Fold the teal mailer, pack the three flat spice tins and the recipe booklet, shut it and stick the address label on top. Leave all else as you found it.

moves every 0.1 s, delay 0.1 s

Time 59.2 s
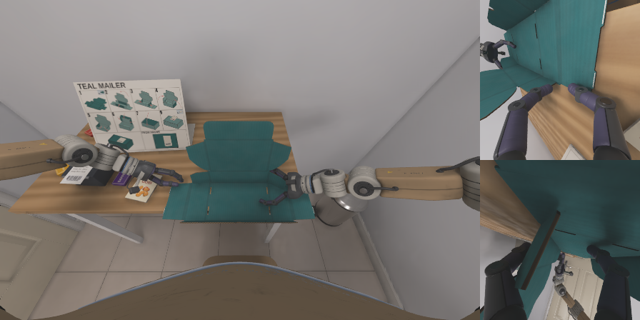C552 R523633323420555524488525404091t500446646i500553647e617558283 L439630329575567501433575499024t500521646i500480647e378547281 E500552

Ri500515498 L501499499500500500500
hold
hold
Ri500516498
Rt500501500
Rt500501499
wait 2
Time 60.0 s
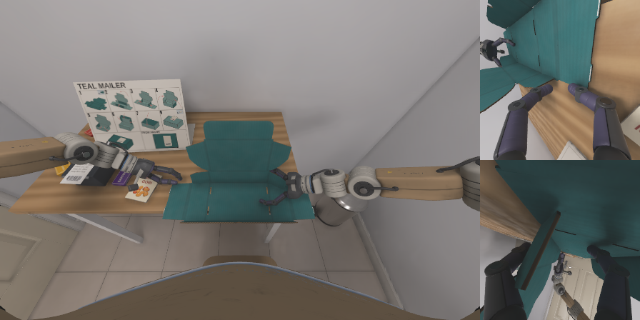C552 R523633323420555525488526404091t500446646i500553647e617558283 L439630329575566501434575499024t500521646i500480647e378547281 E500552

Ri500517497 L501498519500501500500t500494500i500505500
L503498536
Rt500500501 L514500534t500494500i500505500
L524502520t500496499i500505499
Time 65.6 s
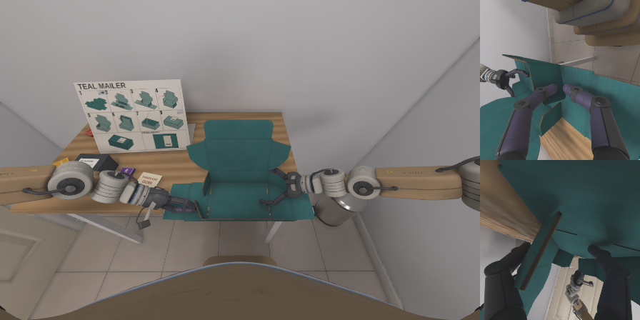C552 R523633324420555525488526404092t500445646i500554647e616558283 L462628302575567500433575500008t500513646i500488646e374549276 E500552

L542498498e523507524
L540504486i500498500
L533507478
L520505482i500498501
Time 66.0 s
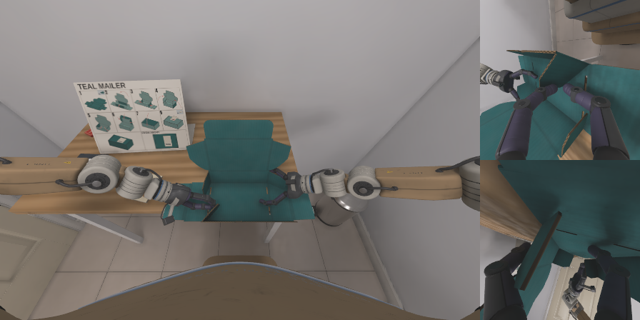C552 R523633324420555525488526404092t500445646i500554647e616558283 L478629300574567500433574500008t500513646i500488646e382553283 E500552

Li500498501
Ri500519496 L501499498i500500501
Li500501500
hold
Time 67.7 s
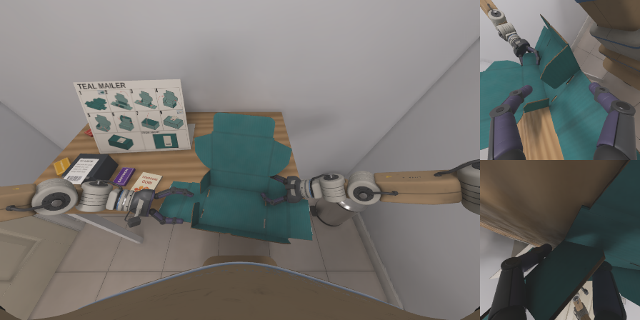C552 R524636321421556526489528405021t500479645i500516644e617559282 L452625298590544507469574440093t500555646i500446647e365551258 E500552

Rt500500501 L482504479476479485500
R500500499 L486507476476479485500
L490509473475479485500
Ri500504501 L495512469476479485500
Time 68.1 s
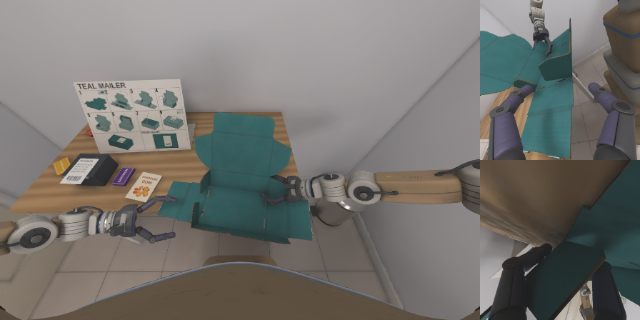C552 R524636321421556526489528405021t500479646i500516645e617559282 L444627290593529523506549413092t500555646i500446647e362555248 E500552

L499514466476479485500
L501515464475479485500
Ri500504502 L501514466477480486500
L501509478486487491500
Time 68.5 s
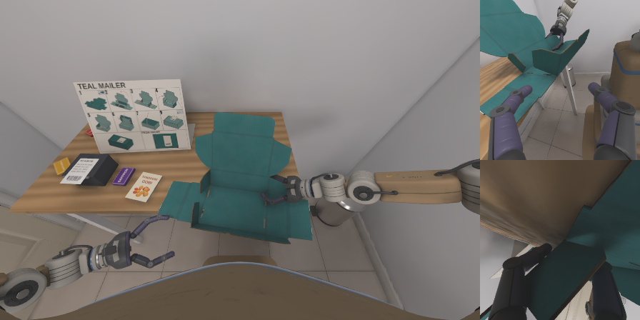C552 R524636321421556526489528405021t500479646i500517645e617559282 L443633276588522541540510409092t500555646i500446647e364564239 E500552

L500502492495495497500
hold
hold
L501497513497499504500
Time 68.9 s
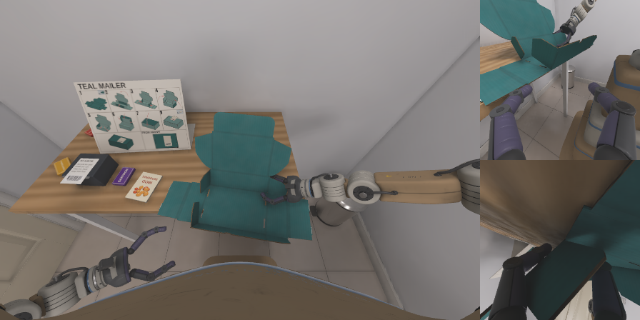C552 R524636322421556526489528405021t500479646i500517645e616559282 L443635273586521547548500412092t500555646i500446647e365565238 E500552

L502494527494497508500
L503490540491496511500
L503488548489495513500
L502487550488495514500
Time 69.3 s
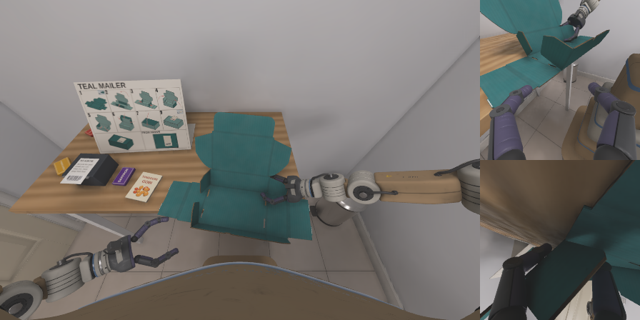C552 R524636322421556526489528405021t500479646i500517645e616559282 L444633286580536548552497415093t500555646i500446647e362557242 E500552

L503488550489495514500e499485520
L506493547491495512500
L510498542493496509500
L514505534496498505500
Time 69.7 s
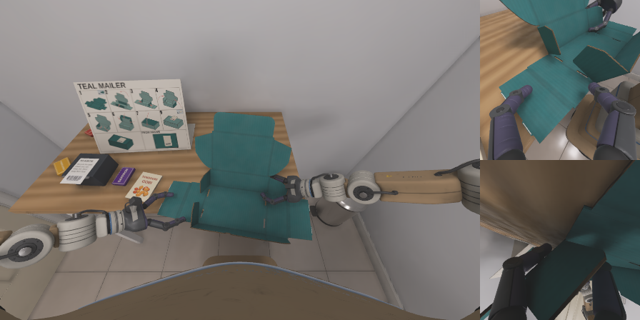C552 R524635321421556526489528405022t500479646i500517645e616559282 L445630307569556547559495419093t500555646i500446647e363554251 E500552

L517509527
L513512516
L507511506499499500500
L502509501499499499500
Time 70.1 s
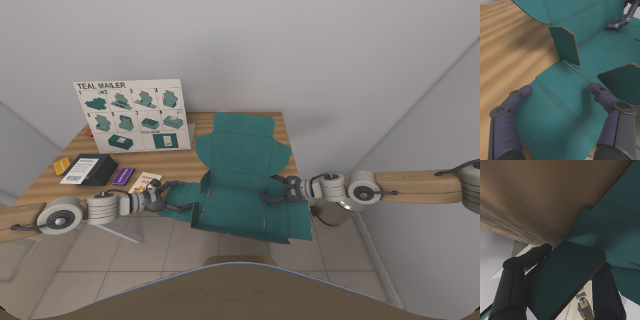C552 R523635321421556525489528405022t500479646i500517645e616559282 L451635317567559546560495420093t500555646i500446647e367560258 E500552

L501505500499499499500
L500504498
hold
hold
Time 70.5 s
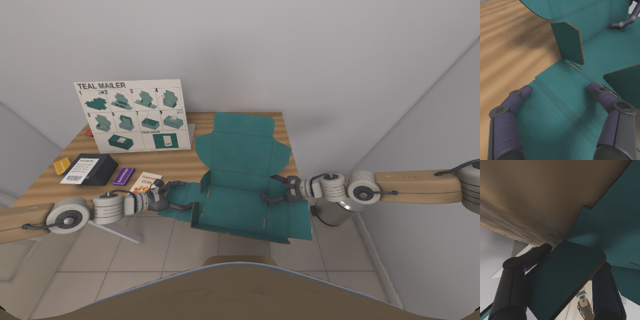C552 R523635322421556526489528405022t500479646i500517645e616559282 L451636318566558547561494421092t500555646i500446646e368561259 E500552

R500498503t500499500
R500496506i500505501
R500496509t500498500i500505501 Li500499501
R500497510
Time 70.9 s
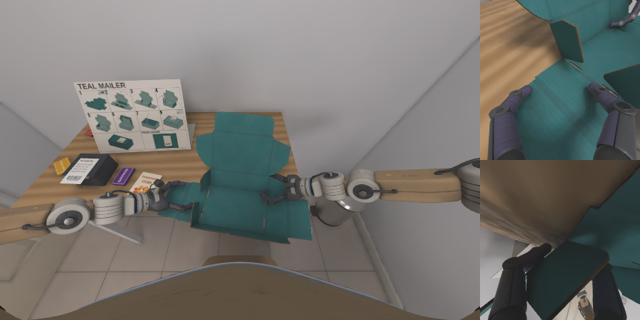C552 R524635323421556526489528405026t500478646i500520646e616559283 L451636318566558547561495421092t500555646i500446646e368561259 E500552

R501498511
R501499512i500502500
R501499512
R501498513t500499501i500501501 L500504497497500499500
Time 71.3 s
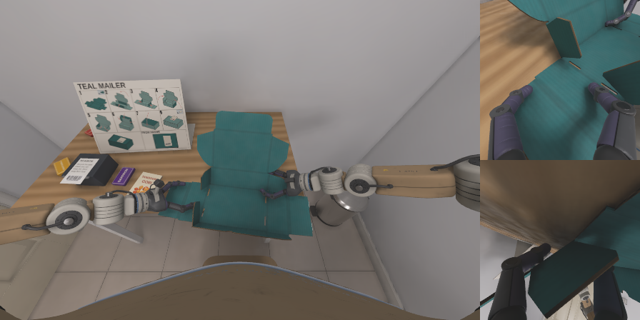C552 R524635328421556526489528405029t500477646i500523646e614559285 L451636318566558547561495421092t500555646i500446647e368561259 E500552

R500498513i500501501
R500499512 Li500498500
R500499510i500499500
R500500508
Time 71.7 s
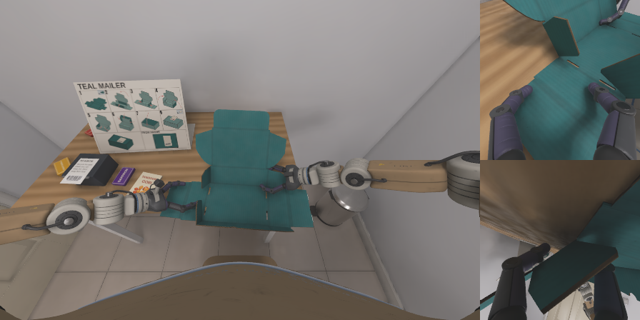C552 R524635334421556525489528405033t500476647i500525647e612559287 L451636318566558547561494421092t500555646i500446646e368561259 E500552

R500500506i500498500 Li500499501
R500500503t500500499
Ri500498500
R500499500
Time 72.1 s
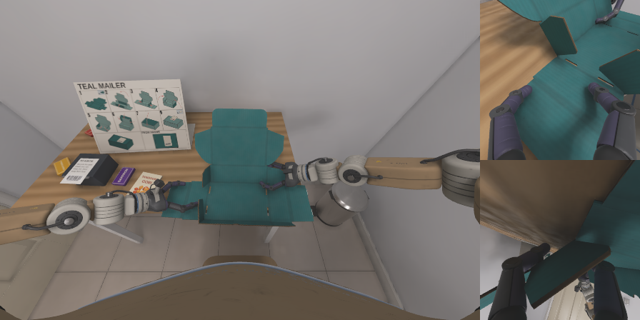C552 R524635336421556525489528405032t500476646i500524647e611559287 L451636318566558547561495421093t500555646i500446647e368561259 E500552

Ri500498500
hold
R500499499500501500500t500494500i500504499 L499504498498500500500
R499499498498505501500t500479500i500519499 L499506497500502501500
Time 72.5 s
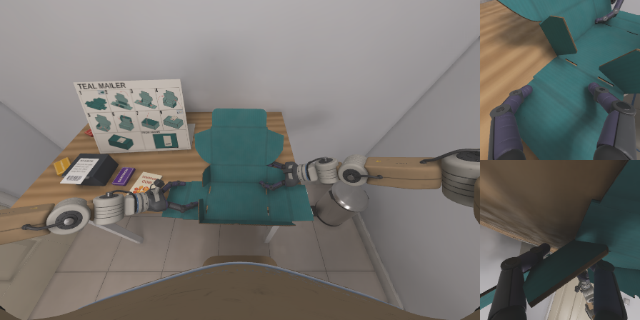C552 R524635336421556526489528405032t500475646i500524647e611559287 L451636318566558547561495421092t500555646i500446647e368561259 E500552

R497498496496508501500t500464498i500535498 L499507496501504502500i500498500
R497497493494510502500t500465496i500538497 L498509496501505502500
R496498492494510502500t500475496i500535496 L498509497501504502500
R497500489495507502500t500491499i500526496 L499509497
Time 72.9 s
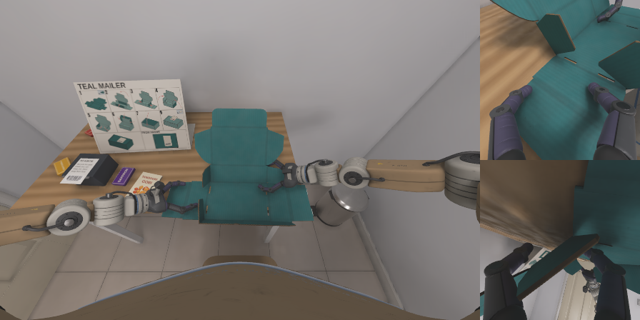C552 R523634335423556531477521405098t500438644i500552646e613560285 L451637318567558547557500418093t500555646i500446647e368561259 E500552

R498499486496504501500t500505502e503500497
R498498484498502501500t500512503i500507498e504499497
R498498485499501501500t500517503i500488504
R499499482500500500500t500525502i500466505 Lt500499501
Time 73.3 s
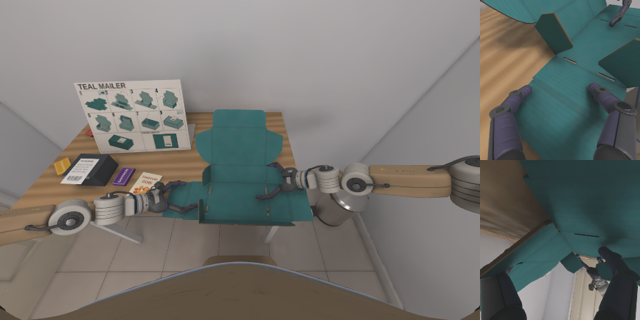C552 R522633331424556534471517406116t500438644i500571642e615560284 L451637318567557547557500418093t500555646i500445647e368561259 E500552

R498500481500499499500t500536499i500448500
R497502481t500540494i500442489
R496503483499499501500t500489500i500514499
R497499486500499501500t500473501 Li500501500
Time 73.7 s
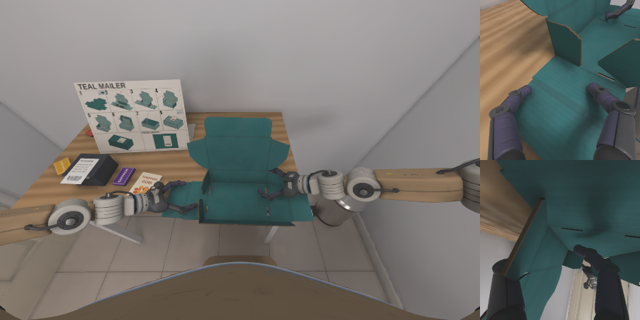C552 R522632325425557534472518406026t500472644i500515642e617560282 L451637318568557546556500417094t500555646i500445647e368561259 E500552

R498498489502498500500t500468499i500536503
R500500493504497499500t500481497
R501502496505496498500t500490498
R502504498505496498500t500496500 Li500501501
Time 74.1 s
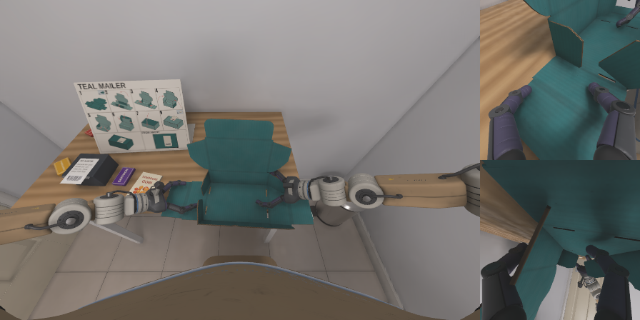C552 R522633321424557533475522406101t500435644i500553647e617560281 L451637318568557546556500417094t500555646i500445646e368561259 E500552

R501505499504497499500t500502501
R502506498503498499500t500505502 Lt500498500
R502508499503499498500t500507502 Li500502501
R503509499t500507502
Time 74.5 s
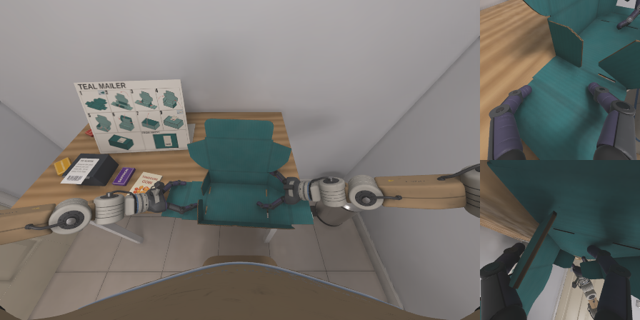C552 R522633321423555532479527406100t500436645i500553646e617561281 L451637318568557546556500417094t500555646i500445647e368561260 E500552

R503510500t500508501i500502501
Rt500507501
R503510499502499497500t500507500 Li500503500
Ri500502501 Lt500497501i500505501
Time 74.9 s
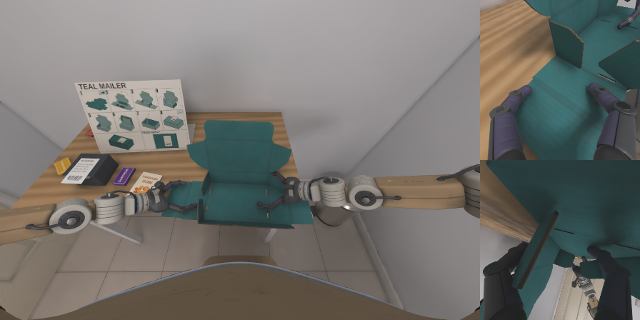C552 R522633321423555532479526406094t500443646i500553646e617561281 L451637318568557546556500417094t500555646i500445647e368562260 E500552

Rt500505500i500503501 Lt500493501i500510501
Lt500490501i500514501
Rt500503501 Li500513501
Ri500504501 Lt500491501i500512501
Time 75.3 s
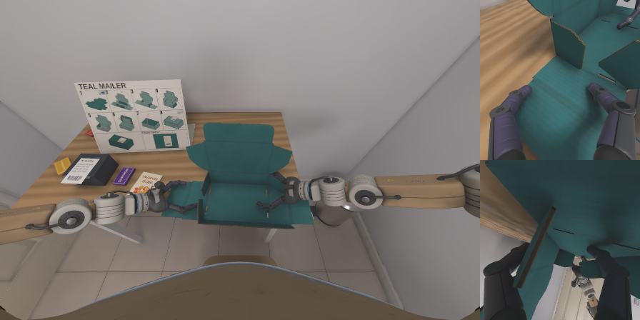C552 R522633321423555531480526405090t500446645i500553647e617561281 L451637318568557546556500417093t500555646i500445647e368561260 E500552

Rt500502501 L498506496t500492500
R503511499 L497501496i500510500
Ri500505500 L494494491500500501500t500494500
L490487483501502498500t500498500i500505500
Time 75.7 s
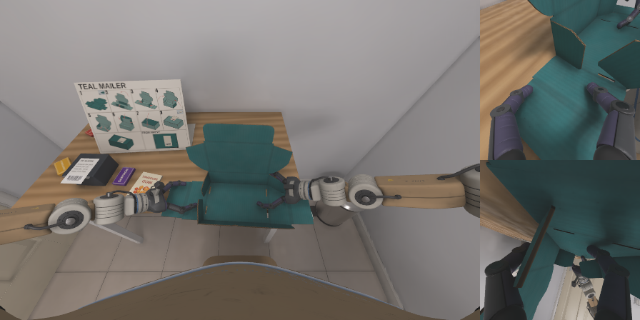C552 R522633321422555531480525405090t500446646i500553647e617560281 L450636317567558546556500417082t500549646i500451647e367560258 E500552

Rt500501500 L487485473503503494500t500506500i500493500
L484491463505504491500
L485496462506504490500
Rt500501500 L492498479
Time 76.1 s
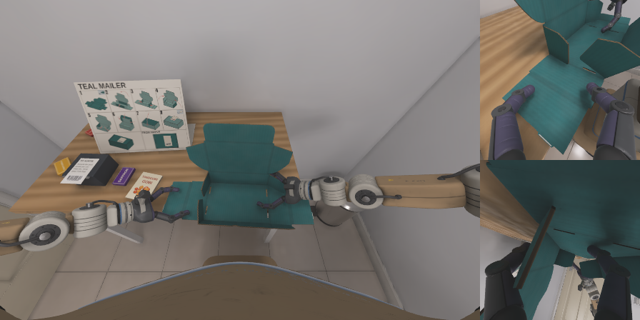C552 R522633321423555531480525405090t500446646i500553646e618560281 L445632305574550545553499415090t500554646i500447647e362556248 E500552

Rt500501500i500506500 L498500493
R503511499i500506501
hold
R501499499500500500500t500500501
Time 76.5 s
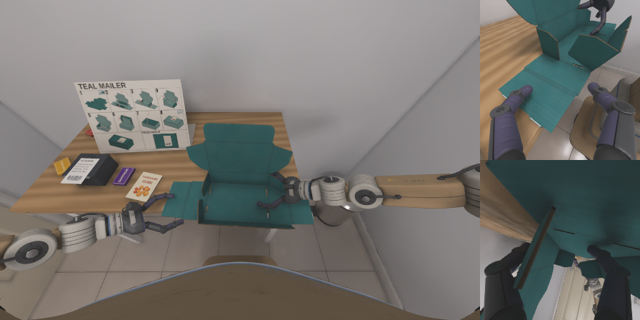C552 R522633321423555531480525405091t500446646i500553646e618560281 L443632302576546545551499414092t500554646i500446647e362556247 E500552

Ri500506500
hold
Ri500498500
Rt500501500i500497500
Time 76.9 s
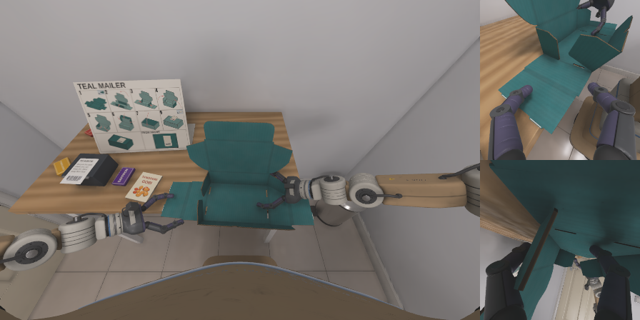C552 R522633321422555530480524405096t500445647i500558647e618560280 L443632301576546545551499414092t500554646i500446647e362555246 E500552

Rt500501499
Ri500497499 L500499498
R502505499503501499500i500497499 L496499484502502496500
R503510499504501498500i500497500 L492500466505504491500
